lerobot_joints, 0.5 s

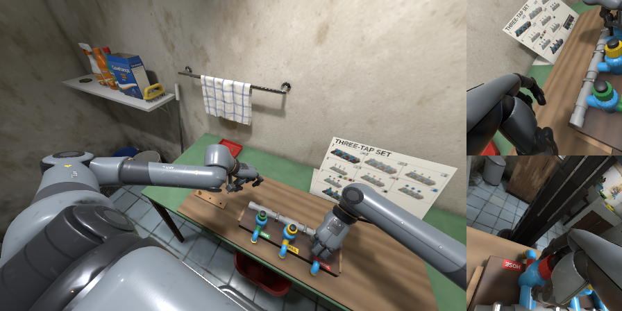R joints 48 54 -63 106 103 -90 -104, 417 -145 105, 1 1 -100, -94 35 -1, 36, tips 16 21 123, 26 75 125, 6 72 124, -13 40 64. L joints 17 76 -42 137 43 -50 34, 462 166 181, 1 0 -100, -81 58 0, 22, tips 18 -20 108, 26 -73 109, 6 -44 75, -13 -40 66. Torso joints 743. Base. Camera 123 40 702, 63 35 -70, 48 -88 0
{"right_j1.pos": 48.2, "right_j2.pos": 54.1, "right_j3.pos": -62.7, "right_j4.pos": 105.8, "right_j5.pos": 103.5, "right_j6.pos": -90.1, "right_j7.pos": -103.5, "right_grip.pos": 38, "right_thumb_x.pos": 15.8, "right_thumb_y.pos": 20.6, "right_thumb_z.pos": 123.2, "right_index_x.pos": 26.1, "right_index_y.pos": 74.6, "right_index_z.pos": 124.7, "right_middle_x.pos": 5.6, "right_middle_y.pos": 71.9, "right_middle_z.pos": 124.0, "right_ring_x.pos": -13.2, "right_ring_y.pos": 40.2, "right_ring_z.pos": 63.7, "left_j1.pos": 17.2, "left_j2.pos": 76.4, "left_j3.pos": -42.4, "left_j4.pos": 137.3, "left_j5.pos": 42.7, "left_j6.pos": -49.8, "left_j7.pos": 33.5, "left_grip.pos": 23, "left_thumb_x.pos": 17.6, "left_thumb_y.pos": -19.7, "left_thumb_z.pos": 107.8, "left_index_x.pos": 26.4, "left_index_y.pos": -73.1, "left_index_z.pos": 108.8, "left_middle_x.pos": 5.6, "left_middle_y.pos": -43.5, "left_middle_z.pos": 74.5, "left_ring_x.pos": -13.1, "left_ring_y.pos": -40.5, "left_ring_z.pos": 66.2, "t1.pos": 743.0, "forward.pos": 0.0, "left.pos": 0.0, "turn_left.pos": 0.0}

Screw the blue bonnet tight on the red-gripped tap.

{"right_j1.pos": 33.2, "right_j2.pos": 71.3, "right_j3.pos": -55.8, "right_j4.pos": 121.9, "right_j5.pos": 96.1, "right_j6.pos": -52.5, "right_j7.pos": -56.0, "right_grip.pos": 22, "right_thumb_x.pos": 18.6, "right_thumb_y.pos": 37.2, "right_thumb_z.pos": 119.9, "right_index_x.pos": 25.0, "right_index_y.pos": 65.1, "right_index_z.pos": 122.7, "right_middle_x.pos": 5.6, "right_middle_y.pos": 65.4, "right_middle_z.pos": 122.1, "right_ring_x.pos": -13.2, "right_ring_y.pos": 40.2, "right_ring_z.pos": 59.0, "left_j1.pos": 17.1, "left_j2.pos": 76.4, "left_j3.pos": -42.5, "left_j4.pos": 137.3, "left_j5.pos": 42.5, "left_j6.pos": -49.8, "left_j7.pos": 33.6, "left_grip.pos": 23, "left_thumb_x.pos": 16.8, "left_thumb_y.pos": -20.0, "left_thumb_z.pos": 108.1, "left_index_x.pos": 26.4, "left_index_y.pos": -72.7, "left_index_z.pos": 108.6, "left_middle_x.pos": 5.6, "left_middle_y.pos": -43.9, "left_middle_z.pos": 74.1, "left_ring_x.pos": -13.2, "left_ring_y.pos": -40.4, "left_ring_z.pos": 66.3, "t1.pos": 743.5, "forward.pos": 0.0, "left.pos": -0.1, "turn_left.pos": 0.0}
